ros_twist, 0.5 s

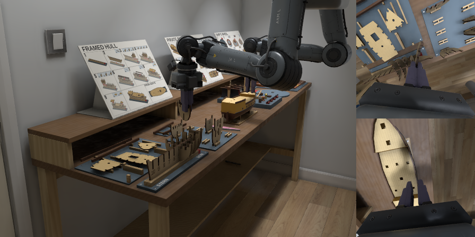R 302 -271 942, 0 1 -100, -100 1 0, 16. L 340 283 976, 0 0 -100, -57 -82 0, 4. Base. Camera -215 1296 1277, 48 -83 -28, -86 -50 -1

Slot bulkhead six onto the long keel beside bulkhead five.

right_twist: {linear: {x: 0.000, y: 0.000, z: 0.000}, angular: {x: 0.00, y: 0.00, z: 0.00}}
right_gripper: {position: 0.016}
left_twist: {linear: {x: -0.052, y: 0.161, z: 0.001}, angular: {x: -0.01, y: -0.01, z: 0.70}}
left_gripper: {position: 0.000}
cmd_vel: {linear: {x: 0.000, y: 0.000}, angular: {z: 0.000}}
